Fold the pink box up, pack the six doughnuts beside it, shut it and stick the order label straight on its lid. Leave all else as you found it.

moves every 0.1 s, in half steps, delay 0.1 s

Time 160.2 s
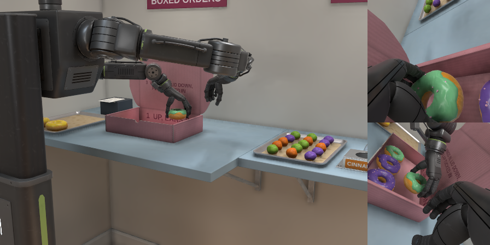C513 R527566632489598514440483578034t513516604i518563606m503563605r489563602l477565592e525520539 L494590662499600500400499496067t513502604i518422605m504422605r490426602l477427591e397538654

L502562499
L499548498
L496532498
L496516498
hold
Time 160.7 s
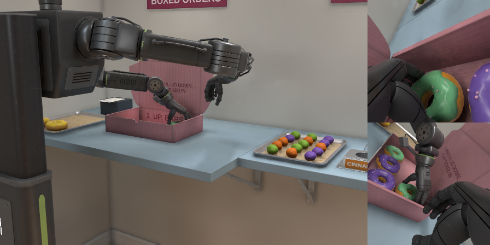C513 R527566632489598514440483578034t513516604i518563606m503563605r489563602l477565592e525520539 L495600662500600500400500496067t513502604i518422605m504422605r490426602l477427591e399542651

hold
hold
hold
L497498500
hold
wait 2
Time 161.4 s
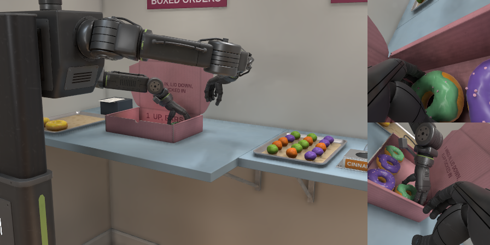C513 R527566632489598514440482578034t513516604i518563606m503563605r489563602l477565592e525520539 L495600662500600500400500496067t513502604i518422605m504422605r490426602l477427591e399543650

L496498495
Lt500497501i500499500m500498500r500498500l500497499
L493498495t500506499i500491499m500491499r500488499l499489496
L493496495t500513496i500485496m500484497r500481498l500484492
Lt500513495i500486495m500485496r500482496l500487493
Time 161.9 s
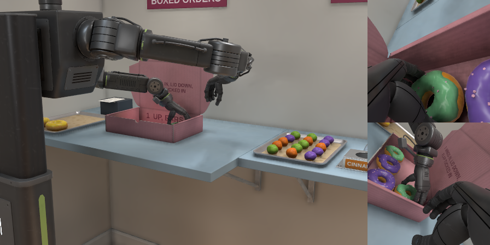C513 R527566632489598514440482578034t513516604i518563606m503563605r489563602l477565592e525520539 L494600662500600501400500496073t513504604i518418605m504419605r489422602l477423590e399543650

L495494497t500511496i500489496m500489497r500488497l500490494
L496486498t500505498i500495498m500496499
L496470498t500501500i500499500
L496440498i500502500l500499499
L493412501e489460527
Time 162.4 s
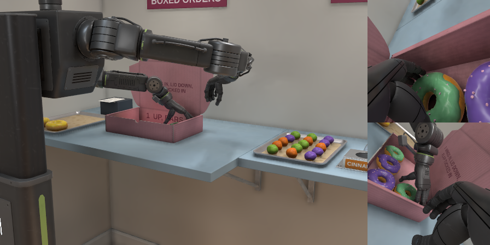C513 R527566632489598514440482578034t513516604i518563606m503563605r489563602l477565592e525520539 L494598662500600500400500496081t513518599i518403600m503403602r489403599l477407582e398542651

L481402503e480456532
L467414507e468462534
L446440511
L430464516
L409482521
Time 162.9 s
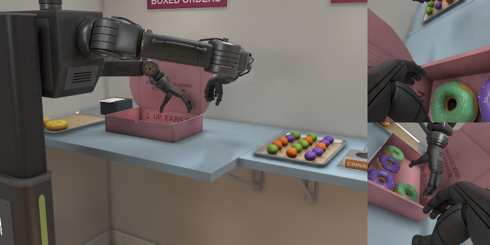C513 R527566632489598514440482578034t513516604i518563606m503563605r489563602l477565592e525520539 L488580663500600501400500496081t513518600i518405600m503404602r489403599l477406581e388535660

L391490525498498501500
L375494528
L369494531
L367494530500498500500e375488513
L365496529e373482504
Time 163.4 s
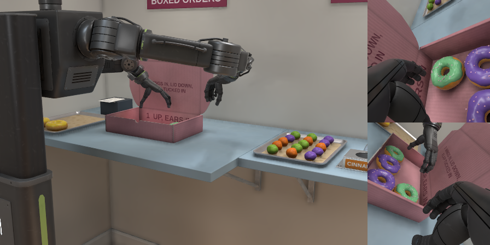C513 R527566632489598514440482578034t513516604i518563606m503563605r489563602l477565592e525520539 L467578668500600501400500495081t513518600i518405600m503404602r489403599l477406581e369535664

L364496527
L364498527498498501500
L363498526
L363498526498496501500
L362500521
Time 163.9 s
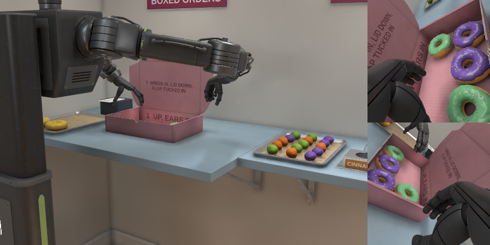C513 R526566632489598514440482578034t513516604i518563606m503563605r489563602l477565592e525520539 L436577675500600501400500493081t513518600i518405600m503404602r489403599l477406581e336530662

R499498498 L362500518
L364502512498498501500
L365504506
L365508497500498500500
L365510490500498500500
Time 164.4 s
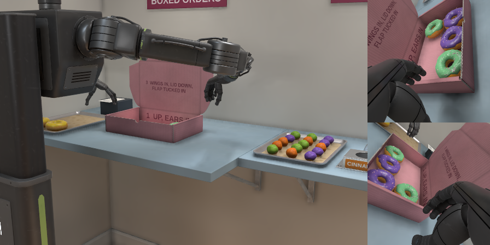C513 R526566632489598514440483578034t513516604i518563606m503563605r489563602l477565592e525520539 L407577679500600500400500491081t513518600i518405600m503404602r489403599l477406581e313520651

L365514482
L367518478498498501500
L376524479
L387530482
L405542486
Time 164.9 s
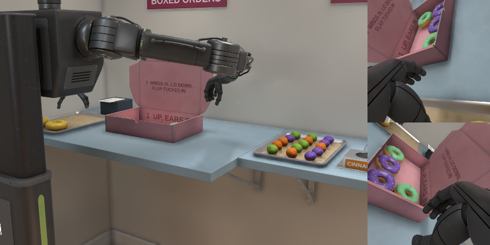C513 R526566632489598514440483578034t513516604i518563606m503563605r489563602l477565592e525520539 L381581676501600500400501490081t513518600i518405600m503404602r489403599l477406581e300508639

L424552490
L452542493
L476522496
L493504498501498502500
hold
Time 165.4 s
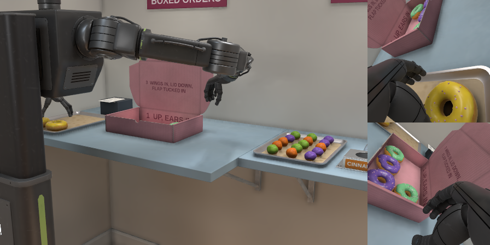C513 R526566632490598514440483578034t513516604i518563606m503563605r489563602l477565592e525520539 L366589674500600500401500490081t513518600i518405600m503404602r489403599l477406581e297503634

hold
hold
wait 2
L500500497
L502500496
hold
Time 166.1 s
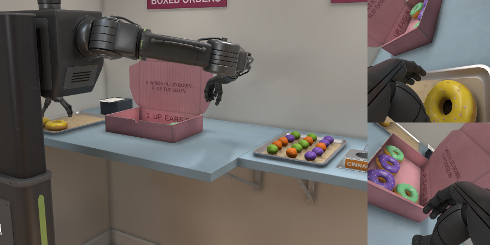C513 R526566632490598514440483578034t513516604i518563606m503563605r489563602l477565592e525520539 L366589674500600500401500489081t513518600i518405600m503404602r489403599l477406581e297503634

hold
hold
L499512496
L496526493
L496538493
L499540496
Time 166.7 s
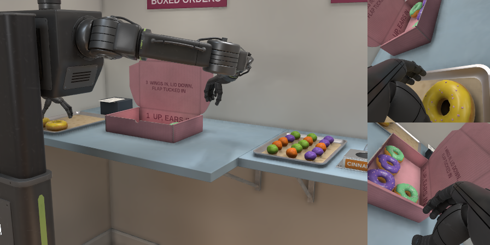C513 R526566632490598514440483578034t513516604i518563606m503563605r489563602l477565592e525520539 L366591673500600500401500489081t513518600i518405600m503404602r489403599l477406581e297504635

L500540497
L499540498
L499528498
L499514498
hold
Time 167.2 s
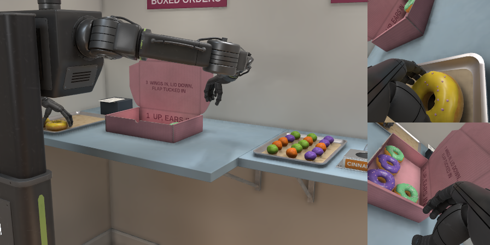C513 R526566632490598514440483578034t513516604i518563606m503563605r489563602l477565592e525520539 L366600673500600500401500489081t513518600i518405600m503404602r489403599l477406581e299509638

hold
hold
Lt500497502i500500501m500503502r500504502l500503502
Lt500492504i500506504m500509504r500510504l500507505
Lt500487504i500510505m500513503r500513503l500510507
Lt500486503i500513504m500513502r500512502l500509506
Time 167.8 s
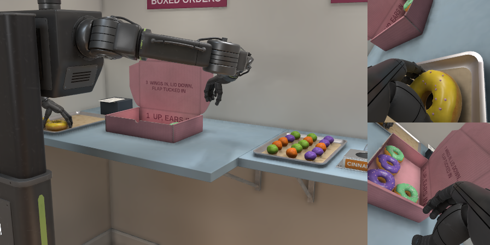C513 R526566632490598514440483578034t513516604i518563606m503563605r489563602l477565592e525520539 L366600673500600500401500489081t513513602i518407602m504409605r489409601l477411584e299509638

Lt500489501i500511502m500511500r500511500l500507504
Lt500495501m500505500r500505500
Lt500499500i500506500m500505500r500505500l500504502
Li500506500
Lt499498500l500503501
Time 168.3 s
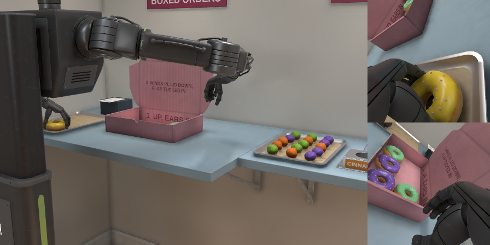C513 R526566632490598514440483578034t513516604i518563606m503563605r489563602l477565592e525520539 L366600673500600500401500489072t513505604i518420605m504421605r489421602l477420590e299509638

Lt499492501
Li500503501r500506500l500505501
Lt500492501i500503501
L499496498r500506500
L499482498i500503500
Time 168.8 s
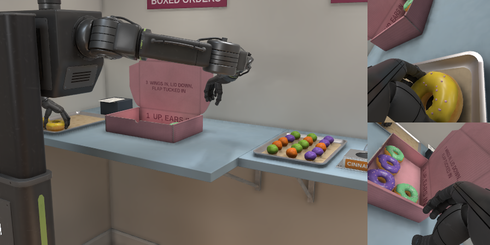C513 R526566632490598514440483578034t513516604i518563606m503563605r489563602l477565592e525520539 L366600673500600500401500489067t513502604i518423606m504423605r489426602l477426591e299509638

L499462498
L500436497
L504420499i500503500m500502500l500501500e484472474
L525422502
L550434508500502500500t500494501
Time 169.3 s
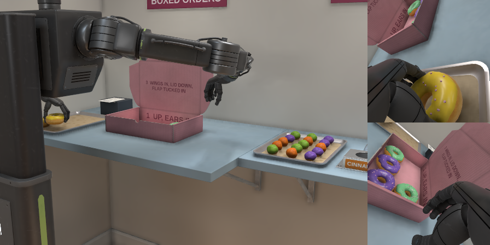C513 R526566632490598514440483578034t513516604i518563606m503563605r489563602l477565592e525520539 L366592673500600501401500489066t513501604i518424605m504423605r489427602l477427592e297504635

L581450513r500503500
L605460520
L622468521499502498500
L626474520
L629478518
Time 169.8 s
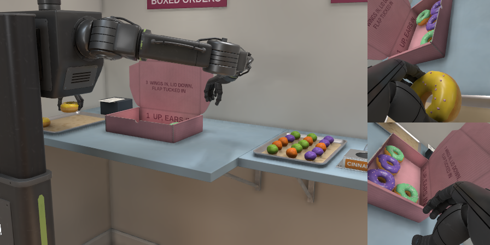C513 R526566632490598514440483578034t513516604i518563606m503563605r489563602l477565592e525521539 L386580677500600500400500491064t513501605i518424605m504424605r489428602l477427591e304513644

L629482515
L630488509502502499500e593554568
L630492506e599550563
L628496500
L627498499502502499500
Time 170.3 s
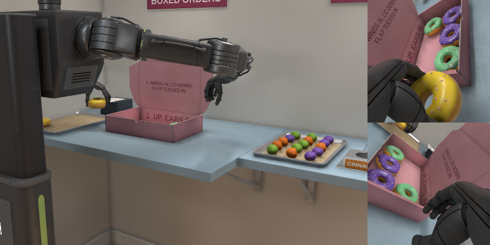C513 R526566632490598514440483578034t513516604i518563606m503563605r489563602l477565592e525521539 L415577680500600500400500492064t513501605i518424605m504424605r489428602l477427591e324525657

L625498495502502499500
L626500492
L627500490502502499500
L628502488502504499500
L629502484
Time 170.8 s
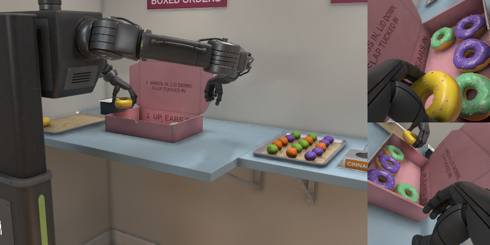C513 R526566632490598514440483578034t513516604i518563606m503563605r489563602l477565592e525521539 L439577679500600500400500493064t513501605i518424605m504424605r489428602l477427591e343532664

L630504481502504499500e629512505
L628504479e628504498
L620506478502504499500
L584504482
hold
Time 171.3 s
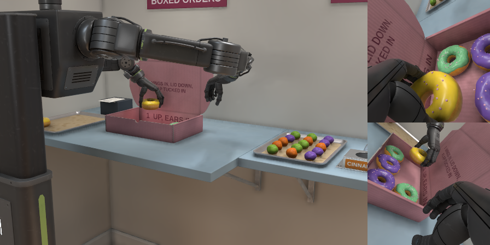C513 R527566632490598514440483578034t513516604i518563606m503563605r489563602l477565592e525520539 L470578675499600500400499496064t513501605i518424605m504424605r489428602l477427591e375534664

hold
hold
L494500499
hold
hold
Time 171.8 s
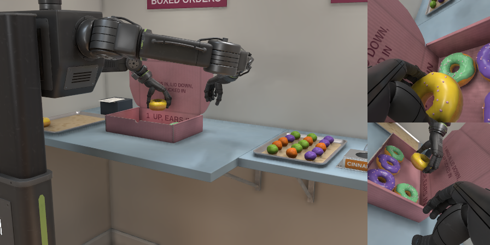C513 R526566632490598514440483578034t513516604i518563606m503563605r489563602l477565592e525520539 L473579674500600500400500496064t513501605i518424605m504424605r489428602l477427591e376534664

L497500500
hold
hold
hold
hold
